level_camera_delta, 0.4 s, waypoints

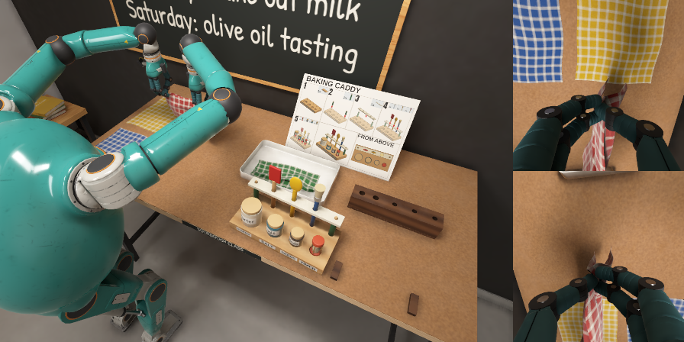R -194 632 964, 5 100 8, -46 9 -88, 0, tips 0 -9 143, 12 4 141, -12 0 146. L -365 633 1060, 4 100 8, 47 -9 88, 0, tips 0 4 142, 12 -4 144, -12 -1 146. Base. Camera 828, 0 71 70, 100 0 0

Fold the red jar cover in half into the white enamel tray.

R501500500500500500500t500521488i500494498m500478487 L501500499500500500501t500480488i500514493m500522487 B499510500
